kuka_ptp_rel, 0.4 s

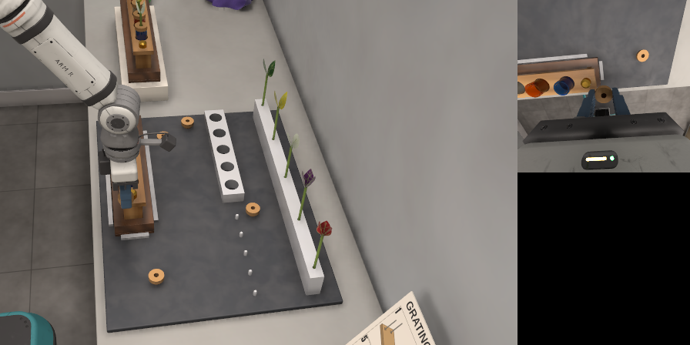R joints 8 22 121 -1 37 -8, 491 -65 152, 0 -1 -100, 0 -100 1, 30. Torso joints 562. Base. Camera 480 -1000 1154, 21 68 -70, 98 -20 9

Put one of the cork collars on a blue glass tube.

PTP_REL {A1 -8.30, A2 -1.39, A3 -2.05, A4 0.05, A5 3.46, A6 8.26}
GRIP(0.0)
